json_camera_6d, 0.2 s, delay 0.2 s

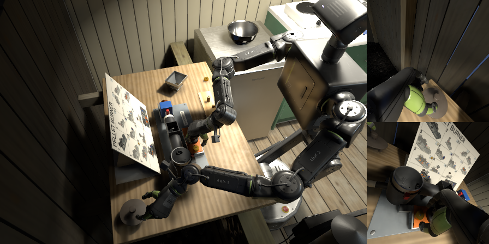R 57 92 1078, 2 65 76, -97 -18 17, 26, tips 15 19 125, 15 75 125, 6 44 74, -10 40 66, -21 39 59. L -147 301 869, -74 29 60, 20 -76 61, 35, tips 15 -12 124, 15 -81 125, 6 -44 74, -10 -40 66, -21 -39 60. Base. Camera 970, 0 -64 -77
{"right": {"position": [0.057, 0.092, 1.078], "rotation": [-0.246, 0.743, -0.623, -0.969, -0.176, 0.172], "gripper": 0.026, "thumb": [0.015, 0.019, 0.125], "index": [0.015, 0.075, 0.125], "middle": [0.006, 0.044, 0.074], "ring": [-0.010, 0.040, 0.066], "little": [-0.021, 0.039, 0.059]}, "left": {"position": [-0.147, 0.301, 0.869], "rotation": [-0.639, -0.576, -0.510, 0.201, -0.765, 0.612], "gripper": 0.035, "thumb": [0.015, -0.012, 0.124], "index": [0.015, -0.081, 0.125], "middle": [0.006, -0.044, 0.074], "ring": [-0.010, -0.040, 0.066], "little": [-0.021, -0.039, 0.060]}, "base": [0.000, 0.000, 0.000]}

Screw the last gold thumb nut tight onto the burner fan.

{"right": {"position": [0.051, 0.022, 1.101], "rotation": [-0.247, 0.743, -0.622, -0.969, -0.177, 0.173], "gripper": 0.027, "thumb": [0.015, 0.018, 0.125], "index": [0.016, 0.075, 0.125], "middle": [0.006, 0.044, 0.074], "ring": [-0.010, 0.040, 0.066], "little": [-0.021, 0.039, 0.059]}, "left": {"position": [-0.147, 0.301, 0.870], "rotation": [-0.639, -0.577, -0.510, 0.201, -0.764, 0.613], "gripper": 0.035, "thumb": [0.015, -0.012, 0.124], "index": [0.015, -0.081, 0.125], "middle": [0.007, -0.043, 0.073], "ring": [-0.010, -0.041, 0.066], "little": [-0.021, -0.039, 0.060]}, "base": [0.000, 0.000, 0.000]}
